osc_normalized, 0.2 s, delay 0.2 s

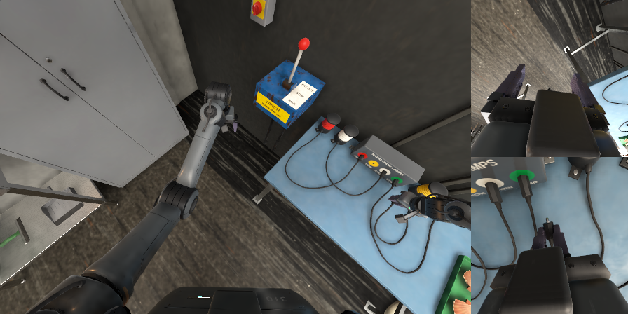R 313 -724 64, 25 -23 -94, -68 -73 0, 18. L 609 61 183, 0 0 -100, 0 -100 0, 94. Base. Camera 216 1 811, 37 1 -93, 2 -100 0

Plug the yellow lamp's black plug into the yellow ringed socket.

[0.219, 0.124, 0.028, 0.000, -0.001, -0.013, 1.00, 0.000, 0.000, 0.000, 0.000, 0.000, 0.000, -1.00, 0.000, 0.000, 0.000]
